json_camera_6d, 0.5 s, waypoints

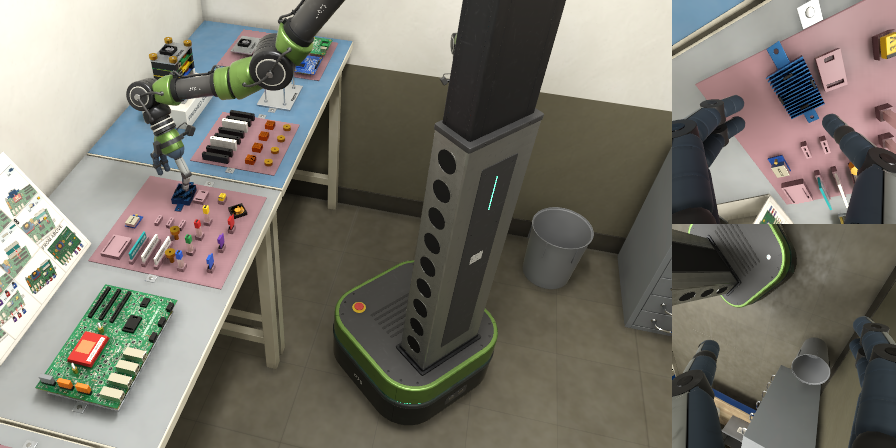R 429 -374 2121, -2 90 44, -11 -44 89, 126, tips 0 -75 146, 12 74 147, -12 74 147. L -432 -126 1657, -7 70 71, 73 52 -44, 77, tips 0 47 145, 12 -46 147, -12 -46 147. Base. Camera 2000, 2 -72 -70
{"right": {"position": [0.429, -0.374, 2.121], "rotation": [-0.994, 0.027, -0.105, -0.106, -0.436, 0.894], "gripper": 0.126, "thumb": [0.000, -0.075, 0.146], "index": [0.012, 0.074, 0.147], "middle": [-0.012, 0.074, 0.147]}, "left": {"position": [-0.432, -0.126, 1.657], "rotation": [0.677, -0.486, 0.553, 0.732, 0.518, -0.442], "gripper": 0.077, "thumb": [0.000, 0.047, 0.145], "index": [0.012, -0.046, 0.147], "middle": [-0.012, -0.046, 0.147]}, "base": [0.000, 0.000, 0.000]}

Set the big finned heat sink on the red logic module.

{"right": {"position": [0.430, -0.374, 2.121], "rotation": [-0.994, 0.027, -0.105, -0.106, -0.436, 0.894], "gripper": 0.126, "thumb": [0.000, -0.075, 0.146], "index": [0.012, 0.074, 0.147], "middle": [-0.012, 0.074, 0.147]}, "left": {"position": [-0.416, -0.115, 1.667], "rotation": [0.998, 0.062, -0.027, -0.063, 0.705, -0.706], "gripper": 0.077, "thumb": [0.000, 0.048, 0.146], "index": [0.012, -0.047, 0.147], "middle": [-0.012, -0.047, 0.147]}, "base": [0.000, 0.000, 0.000]}
